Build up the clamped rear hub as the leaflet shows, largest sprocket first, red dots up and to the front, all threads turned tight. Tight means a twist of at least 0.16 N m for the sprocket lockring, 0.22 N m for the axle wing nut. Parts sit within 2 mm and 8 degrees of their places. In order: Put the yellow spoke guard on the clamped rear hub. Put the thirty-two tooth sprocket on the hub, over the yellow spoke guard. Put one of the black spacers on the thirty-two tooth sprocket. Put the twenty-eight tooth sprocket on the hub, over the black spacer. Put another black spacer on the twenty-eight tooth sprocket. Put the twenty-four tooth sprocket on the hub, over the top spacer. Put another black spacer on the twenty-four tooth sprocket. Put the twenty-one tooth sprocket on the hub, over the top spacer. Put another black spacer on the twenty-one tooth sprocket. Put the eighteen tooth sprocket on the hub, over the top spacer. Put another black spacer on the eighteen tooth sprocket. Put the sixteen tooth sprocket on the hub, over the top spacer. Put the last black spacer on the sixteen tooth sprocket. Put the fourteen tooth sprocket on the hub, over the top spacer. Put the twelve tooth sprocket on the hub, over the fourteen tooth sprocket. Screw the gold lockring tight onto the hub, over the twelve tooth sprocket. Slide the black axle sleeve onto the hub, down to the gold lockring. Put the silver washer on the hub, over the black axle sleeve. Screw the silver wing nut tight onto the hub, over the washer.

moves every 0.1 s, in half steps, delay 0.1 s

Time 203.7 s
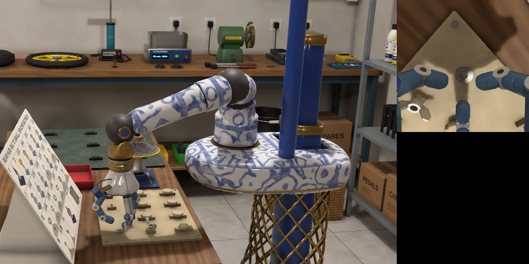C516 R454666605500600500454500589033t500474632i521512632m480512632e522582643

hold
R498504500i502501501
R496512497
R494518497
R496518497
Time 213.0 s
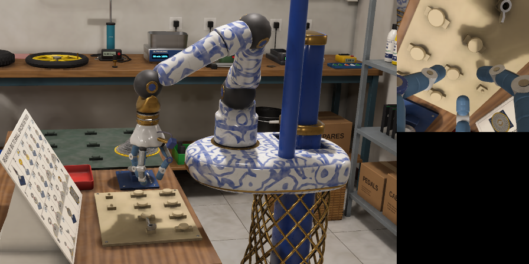C516 R469646627500600502406500467042t500468646i524514647m476514647e536552658

R515544411496472499500t500501500i499499500m501499500e487548466
R514538423496476499500t500505500i497498499m503498499
R509530439496482499500t500503500i502501500m499501500
R507520456496488499500i499499499m502499499
R504512474498492500500i503502501m497502501
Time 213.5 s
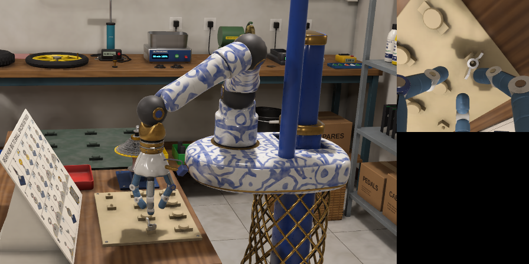C516 R473656606500600501415501448035t500472646i521512646m479512646e532562651

hold
Rt500501500
hold
hold
hold
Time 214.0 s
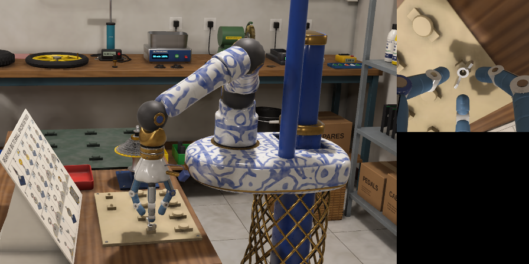C516 R473657604500600500416500446038t500473646i523513647m477513646e532563650

R498510502500502500500
R498520502
R498524500500502500500
R500520500
R500518500
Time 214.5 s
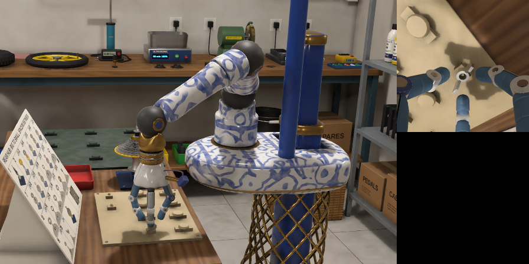C516 R473661604500600500415501447038t500473646i523513647m477513646e531565649

R500518500
R500518500
R500516500
R500510502
hold
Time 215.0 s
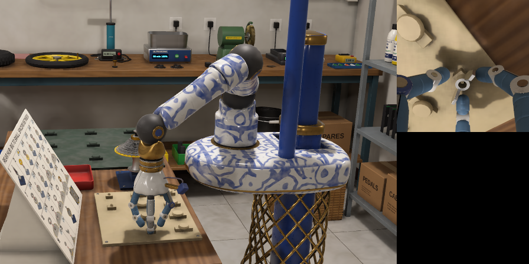C516 R473665604500600500415501447038t500473646i523513647m477513646e531567648

hold
hold
Rt500505500i495497500m505497500
Rt500510500i490494500m509495500
Rt500511500i489494500m510494500
Rt500511500i490494500m510494500
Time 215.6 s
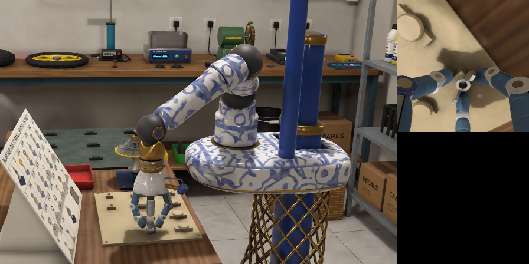C516 R473665605500600500415500447021t500482646i516509647m483510647e531567648

Rt500502499i495497498m504497498
Rt500504497i493496495m506496496
R502496498i494495495
R502490500t500507498i494495497m507496498
R500480502m507496497
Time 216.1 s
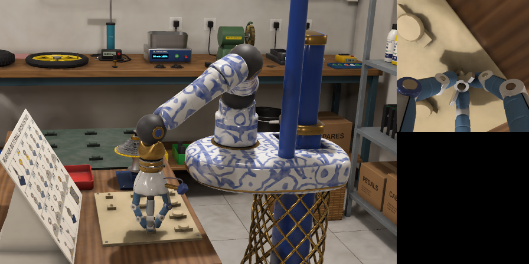C516 R473665604500600500415500447014t500484646i512507646m487507646e531566649

R499474506t500507498m506497498
R497466518500498500500i494494497e510478512
R495456536500494500500e511464520
R490450555500492500500e508452529
R485450573500492500500e505444535
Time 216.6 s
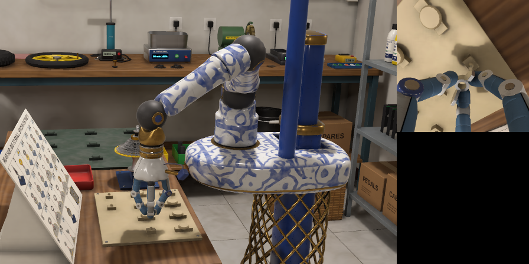C516 R472655611500600500417500444014t500484647i512507647m488508646e533558653

R484452582500492500500e504442541
R484452591502492500500m505495497e501442547
R482450596502492500500e501444551
R482450596502492500500
R482450594502490500500
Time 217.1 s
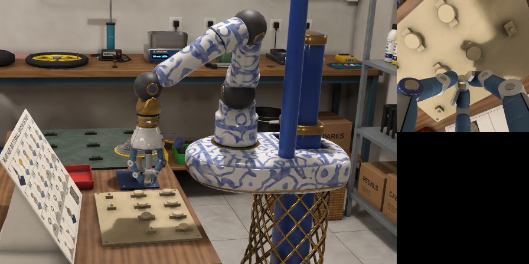C516 R468642635500600499421499438014t500484647i512507647m488507646e533542666

R481450598502490500500
R481450598502492500500e497454560
R481450598504492501500e499460559
R481450598504492501500e496462564
R481454600502492498500e494464568
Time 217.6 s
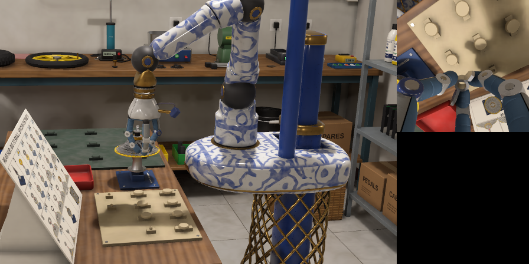C516 R463629660500600499427499432014t500484647i512507647m488507646e532530684

R481460600502490498500e492468570
R481468602504490501500i495494497m504495498e492470570
R481476602504492501500e490476567
R481482602502492500500e489480563
R482490590502492500500
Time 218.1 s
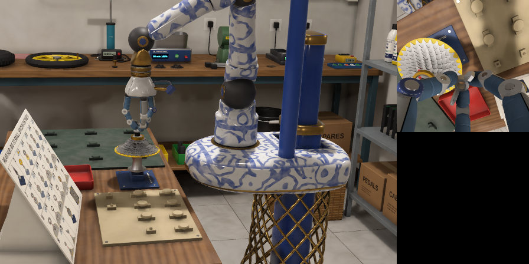C516 R459622686500600499433499426014t500484647i512507647m487507647e529522703

R487496575
R490504555504496501500
R492512539502496500500
R494512523
R497506510
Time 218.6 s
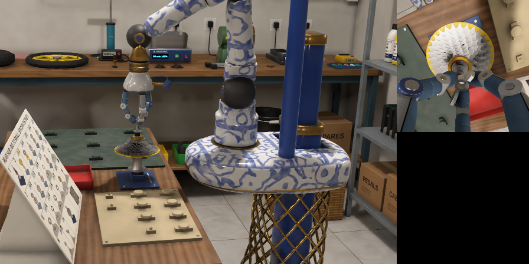C516 R457624700501600499436500423014t500484647i512507647m487507647e526521710

hold
hold
hold
hold
R498502500504500499500
R498506498508500499500
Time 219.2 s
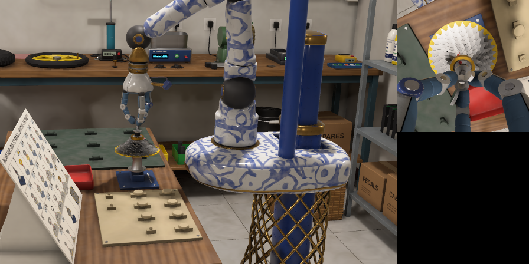C516 R456624700500600500436500423014t500484647i512507647m487507647e526521709

R499510496506500499500
R500512498
R500516502
R500518500
R500510500
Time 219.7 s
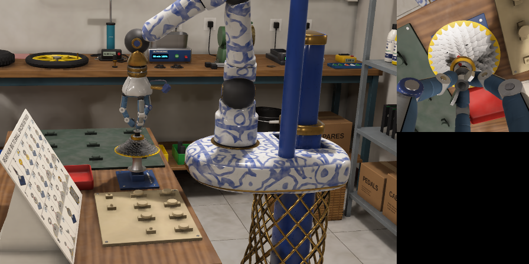C516 R456627700501600504436504424014t500484647i512507647m487507647e525523702

hold
hold
R502500500496546501500t500510495i494493496m505494497
R502500502493592503500t500512495i492491495m507493496e511508469
R502502502495610503500t500512494m507492495
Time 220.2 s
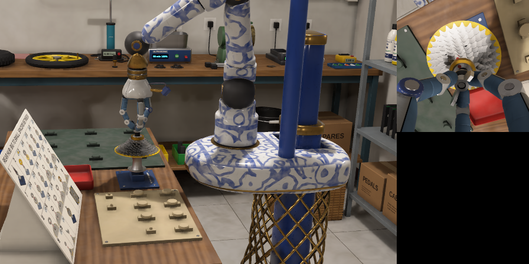C516 R456628700501600501421502439013t500484646i512506647m488508647e526523699

R502502502498604502500t500508496i493494496m505493496
R500500502500568500500t500502499i498498499m502497499
R498498500t500499500i500501500m499499500
R490498499t500498500i501501500m498500500
R482496497500500500500t500498500i502501500m498500500
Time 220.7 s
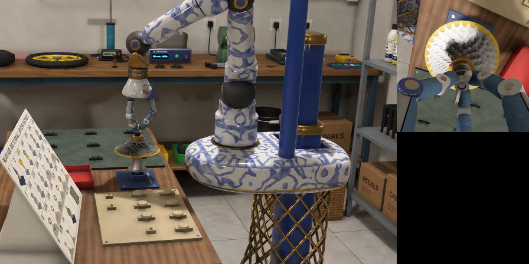C516 R456628700500600500400500495015t500483647i513506647m487509647e526526691

R472492496t500499500i503502500m497501500
R469492493t500498499i506504500m494503500
R470494481t500496497i510507500m490505500
R472498470t500494496i513508500m487507500e485516476
R468500471t500492495i516509500m485508500e480518473
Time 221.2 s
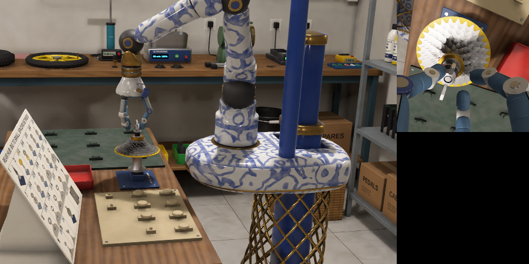C516 R450626697500600500400500495039t500465649i520511647m480512647e522529687

R463500480t500486496i516510500m484509500
R460500494t500484497i515509500m485508500
R462500509498500500500t500488498
R468500522
R477500533t500500501
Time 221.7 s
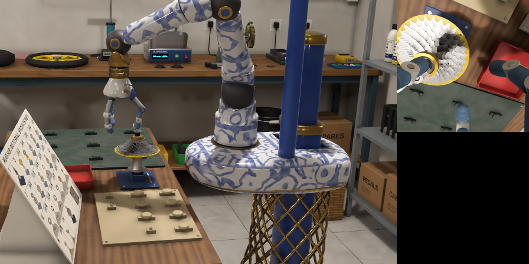C516 R441627695501600500400501496084t500443643i540523647m460523647e514533683

R490498539500500502500t500503502
R502500543t500503502
R516500539t500504502
R528500530e518488515
R536500516t500501501
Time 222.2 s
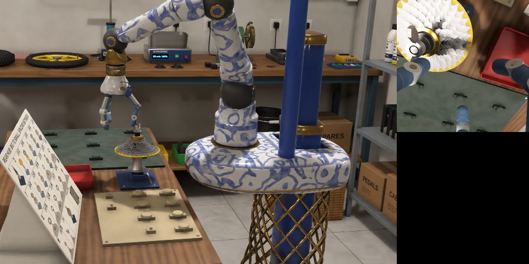C516 R441627704500600500400500496081t500450646i542524647m459524647e514530687

R540502504
R538500491t500499501
R532500478t500498501
R521500467
R508500461t500498500
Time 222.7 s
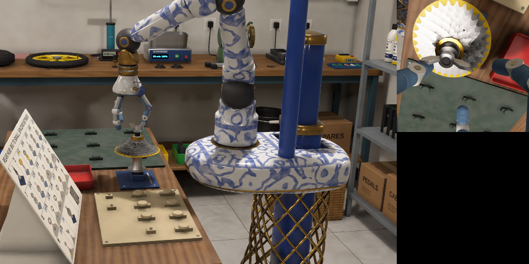C516 R450627702500600500400500496080t500451647i542524647m459524647e522528689

R493500463500502500500
R483500465
R471500475
R464500486t500501500
R461500502t500502500
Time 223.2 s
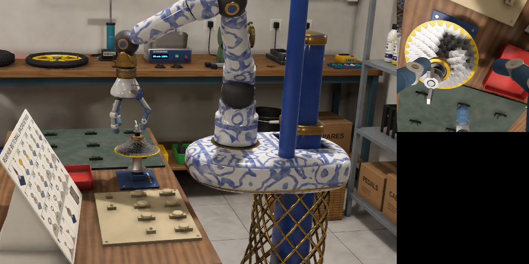C516 R446627694500600500400500496083t500448647i542524647m459524647e518531684

R464500513t500503500
R472500526t500504500e471510494
R481500536500502500500t500505500e478506501
R494500538t500505499e488498510
R508500540t500504499e502492516
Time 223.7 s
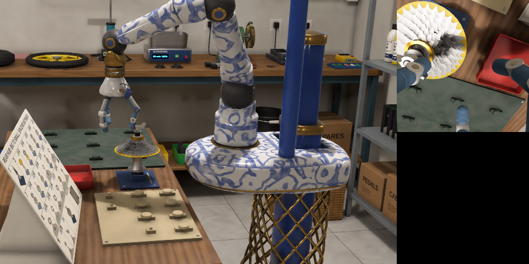C516 R439627699500600500400500498081t500451647i542524647m459524647e512533684

R521500534
R531500523
R537500510t500498500
R539500498t500496501
R535500485t500495501
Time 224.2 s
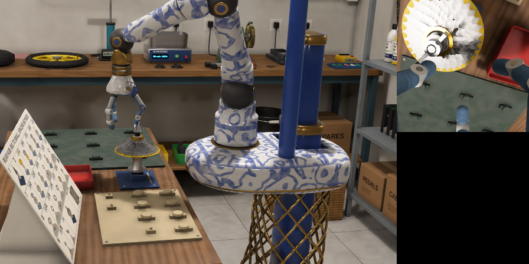C516 R445627705500600500400500498078t500455646i542524647m459524647e518529689

R528500474t500495501
R516500464t500496500
R504500460t500496500e509508477
R487502464
R478502468
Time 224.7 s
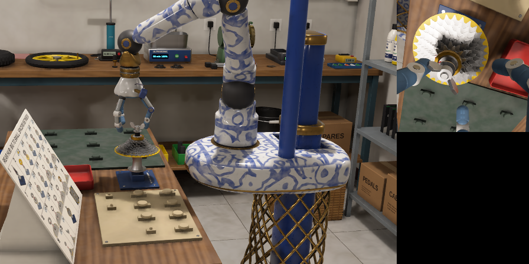C516 R450627699500600500400500497081t500450647i542524647m459524647e522529687

R482500483t500501500
Rt500502500
Rt500503500
R500500500t500504500
R498500500t500504500
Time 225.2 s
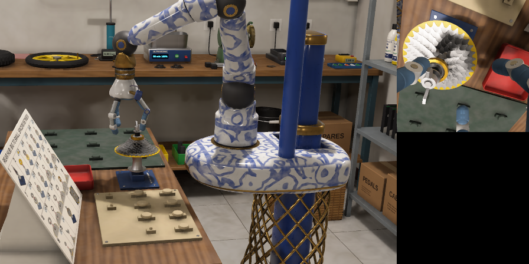C516 R447627695500600500400500497083t500448647i542524647m459524647e520531684

R484500498500502500500t500505500
R468500499
R462500509
R465500519t500504499
R475500529
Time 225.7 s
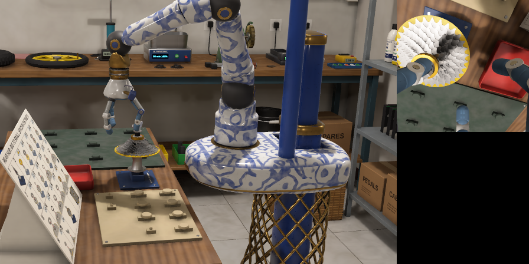C516 R441627695501600500400501498082t500450647i542524647m459524647e514533682

R486500536t500504499
R502500539
R514500539
R526500528
R534500519t500498501e527488512
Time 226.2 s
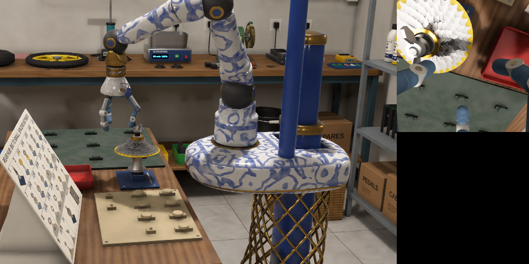C516 R440628704500600500400500499078t500455646i542524647m459524647e513531687

R538500504500500500500t500497501
R538500491t500495501
R532500478
R523500469t500495500
R510500463t500496500
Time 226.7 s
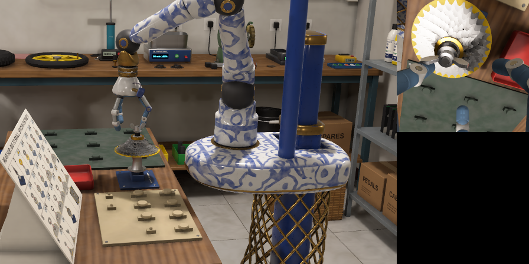C516 R449628704500600500400500498079t500453647i542524647m459524647e520529688

R498500461500502500500t500496500
R483500465
R472500474
R464500486t500502500
R460500498t500503500
